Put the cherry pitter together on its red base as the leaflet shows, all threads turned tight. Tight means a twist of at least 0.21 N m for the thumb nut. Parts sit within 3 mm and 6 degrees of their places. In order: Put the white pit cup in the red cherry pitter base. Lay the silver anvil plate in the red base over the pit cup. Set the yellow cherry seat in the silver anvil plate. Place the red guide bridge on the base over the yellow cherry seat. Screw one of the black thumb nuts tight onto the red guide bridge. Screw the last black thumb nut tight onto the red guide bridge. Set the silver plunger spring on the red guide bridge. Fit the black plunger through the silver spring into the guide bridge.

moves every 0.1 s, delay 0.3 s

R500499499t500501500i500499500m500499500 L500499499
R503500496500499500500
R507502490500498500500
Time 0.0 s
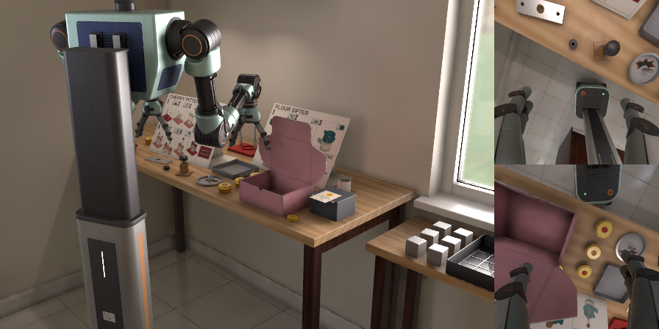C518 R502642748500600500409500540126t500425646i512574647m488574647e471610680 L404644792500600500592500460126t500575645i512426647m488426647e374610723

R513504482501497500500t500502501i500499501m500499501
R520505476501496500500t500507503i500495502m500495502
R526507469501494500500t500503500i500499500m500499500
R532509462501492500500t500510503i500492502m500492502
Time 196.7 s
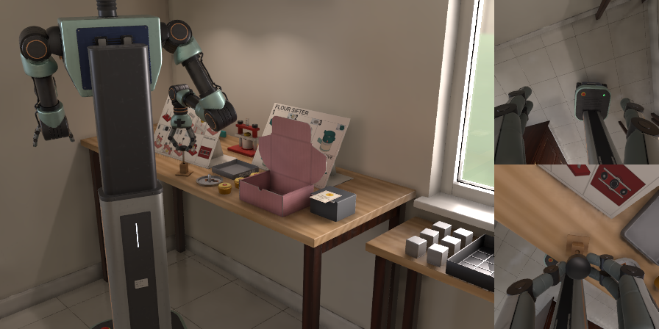C518 R431661805500600500599500488027t500478644i512522646m488522646e476611739 L296651804500600500593500537126t500575645i512426647m488426647e324617734

R509468542499503502500
R511465540498503502500t500515494m500487496
R513462538498503502500i500488496
R514461535499503501500t500515495
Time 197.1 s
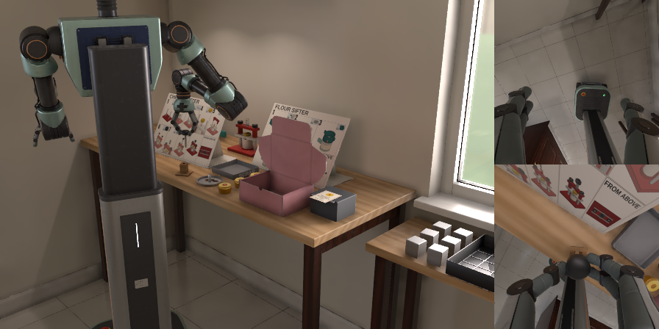C518 R434646819499600499599501485027t500478645i512522646m488522646e485605759 L296651804500600500593500537126t500575645i512426647m488426647e324617734

R516460533499503501500
R519459532
R521459530499502500500
R523460529500503499500
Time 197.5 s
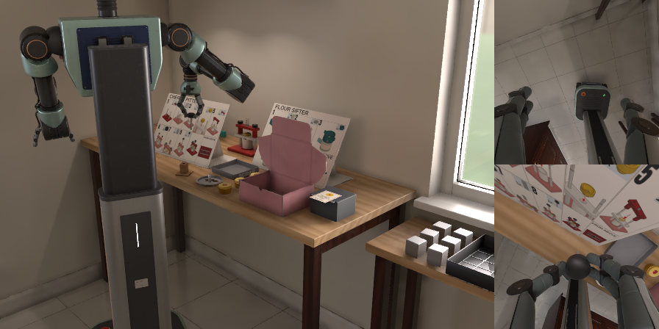C518 R439633834496600497598503480027t500478645i512522646m488522646e493593779 L296651804500600500593500537126t500575645i512426647m488426647e324617733

R526461528501503499500
R530463526501502499500
R533467524502502498500
R538474525503503497500
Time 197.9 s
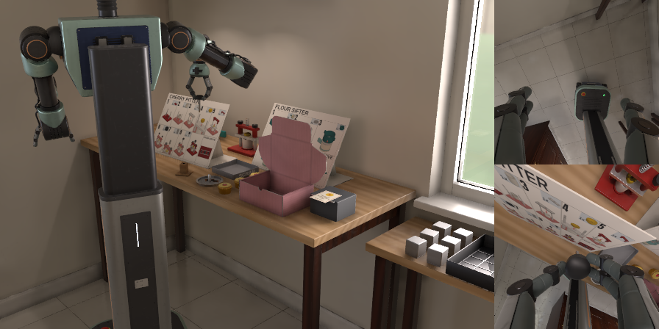C518 R449614849496600496597503476027t500478645i512522646m488522646e496581790 L296651804500600500593500537126t500575645i512426647m488426647e325617733

R541483524503504497500
R544497524503504497500
R544510522502503497500
R542522521501503498500
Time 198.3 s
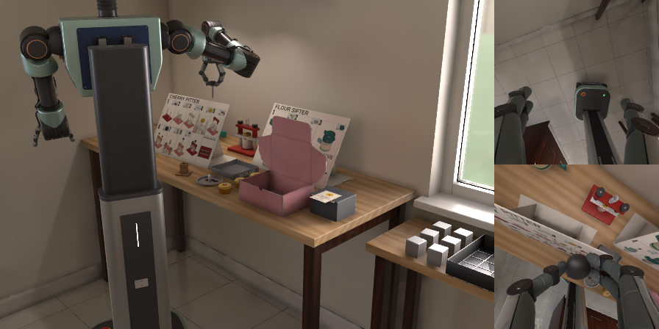C518 R464602861498600498596501473027t500478645i512522646m488522646e499571794 L296651804500600500593500537126t500575645i512426647m488426647e325617733

R537529520501502498500
R534535519501502498500
R531537518500502499500
R525534515500502499500
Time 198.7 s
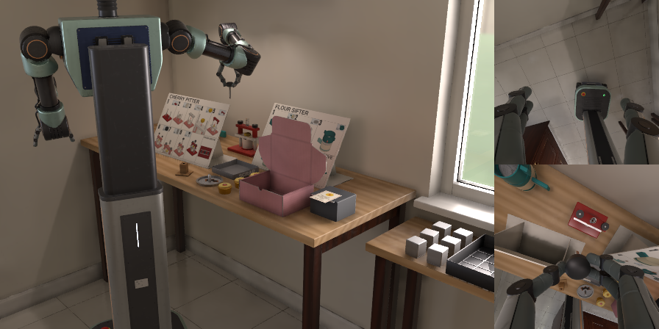C518 R483607871501600500595499468027t500478645i512522646m488522646e499569795 L296651804500600500593500537126t500575645i512426647m488426647e324617733

R519528512500502499500
R514521509
R509515505
R504507502500500499500
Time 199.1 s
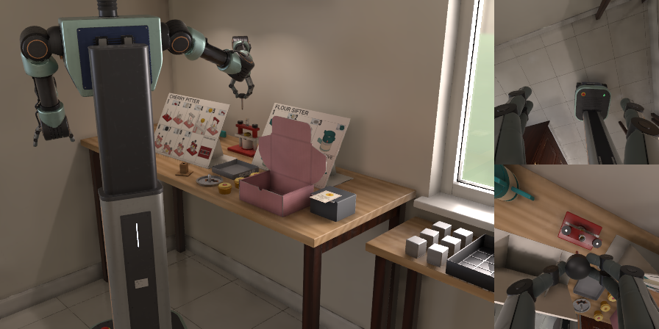C518 R496622878502600499594498465027t500478645i512522646m488522646e493575799 L296651804500600500593500537126t500575645i512426647m488426647e324617733

hold
hold
hold
hold
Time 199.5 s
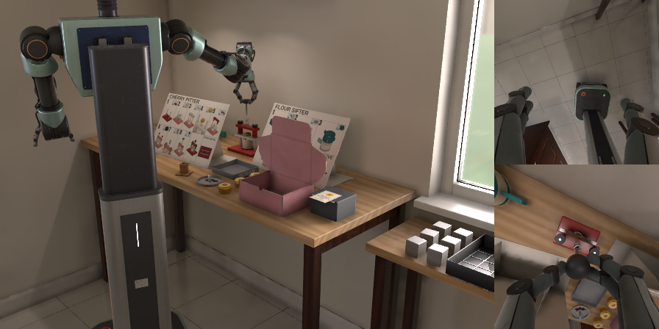C518 R500628881502600498593498464027t500478645i512522646m488522646e489577802 L296651804500600500593500537126t500575645i512426647m488426647e324617733

hold
hold
R499498497
hold
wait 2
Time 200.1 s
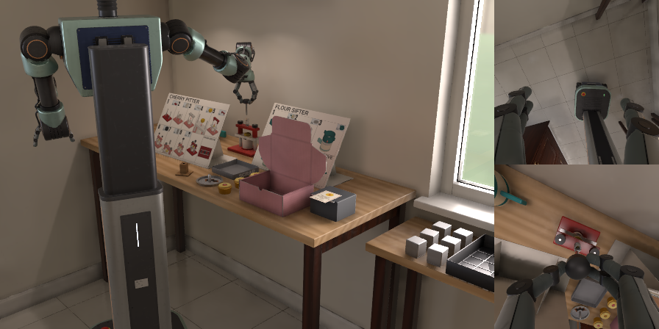C518 R499628881502600499593497464027t500478645i512522646m488522646e488577803 L296651804500600500593500537126t500575645i512426647m488426647e324617733

R500500498
R501501498501500501500
R501502498
R502502497501500501500
R501502497
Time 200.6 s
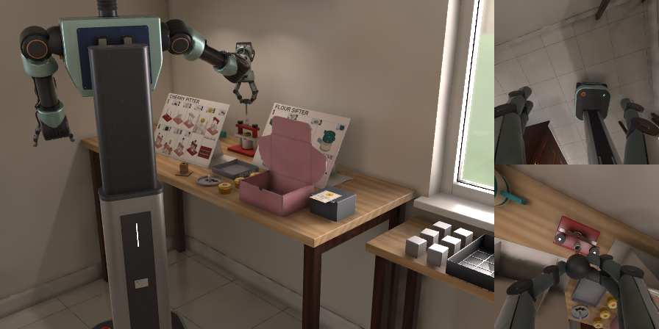C518 R499628881502600499593497464027t500478645i512522646m488522646e488577802 L296651804500600500593500537126t500575645i512426647m488426647e324617733

R501502498
R500508498501500500500
R500514498
R500518498
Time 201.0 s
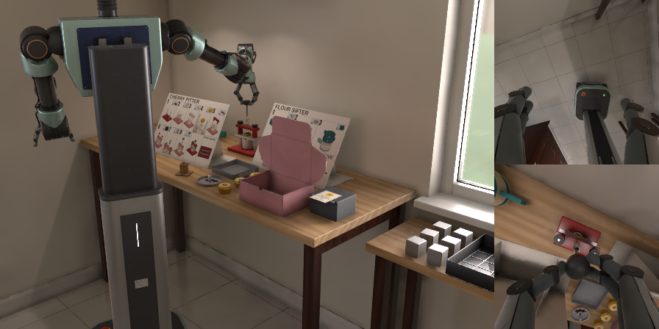C518 R500630880501600500593499464027t500478645i512522646m488522646e489577801 L296651804500600500593500537126t500575645i512426647m488426647e324617733

R499517498
R499513498
R499507498
R499505498
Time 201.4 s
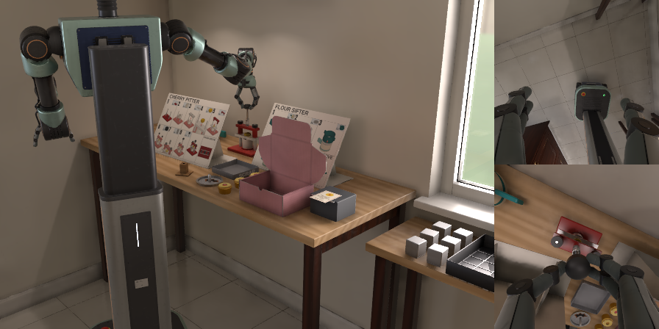C518 R501635880501600500593499464027t500478645i512522646m488522646e489579801 L296651804500600500593500537126t500575645i512426647m488426647e324617733

R499504498
hold
hold
hold
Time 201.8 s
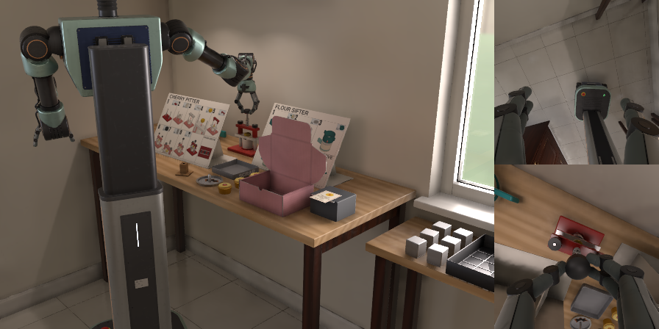C518 R501640880501600500593499464027t500478645i512522646m488522646e487581801 L296651804500600500593500537126t500575645i512426647m488426647e324617733

R500505498
R500510498
R499510499
R499506499
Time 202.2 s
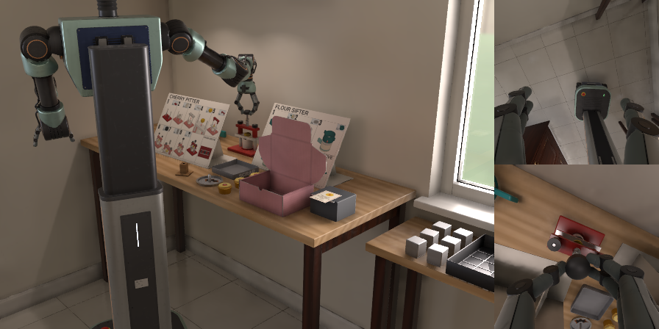C518 R500641880501600500593499464027t500478645i512522646m488522646e487581801 L296651804500600500593500537126t500575645i512426647m488426647e324617733

R499503498
hold
hold
Rt500511496i500491497m500491497
